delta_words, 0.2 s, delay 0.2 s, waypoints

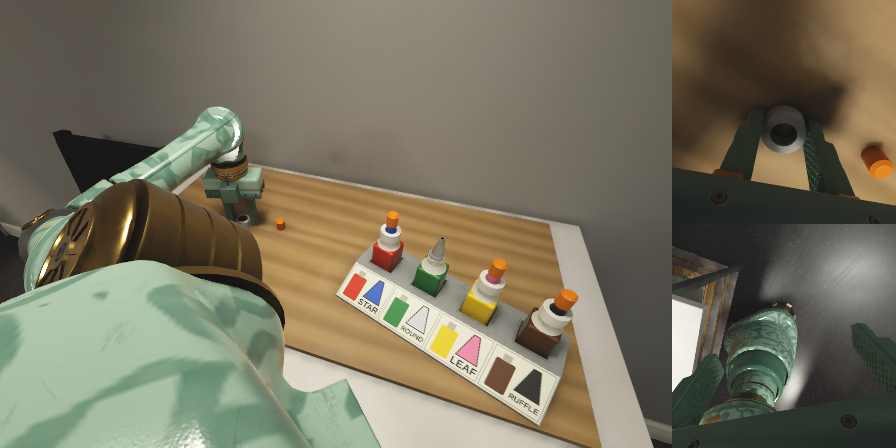R 403 229 -238, 0 100 0, 24 1 -97, 110. L -208 469 540, -1 100 -1, 100 1 -1, 34. Base. Head 63 42. Camera 497, 0 67 74, 100 0 0

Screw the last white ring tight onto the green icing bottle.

R right 1 tipaway 0 L right 23 up 53 near 11 tipaway 0 close 9 B500500500
